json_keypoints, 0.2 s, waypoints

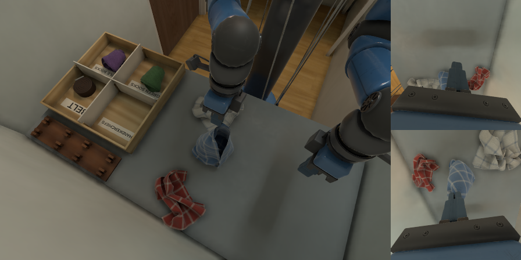R 460 -27 271, 16 1 -99, -99 2 -16, 2. L 476 211 272, 16 -1 -99, 97 -17 16, 0. Base. Camera 665 47 731, -31 -22 -93, -49 87 -4
{"right": {"points": [440.3, -27.6, 389.8, 470.6, -26.9, 273.2, 449.1, -26.5, 269.6]}, "left": {"points": [456.0, 212.0, 390.2, 485.3, 209.2, 273.4, 465.9, 212.6, 270.2]}, "base": [0.0, 0.0, 0.000]}

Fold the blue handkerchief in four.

{"right": {"points": [428.3, -30.0, 396.9, 462.9, -29.7, 281.4, 439.1, -29.5, 276.8]}, "left": {"points": [439.3, 214.4, 397.0, 473.6, 212.4, 281.5, 452.5, 214.7, 277.3]}, "base": [0.0, 0.1, 0.000]}
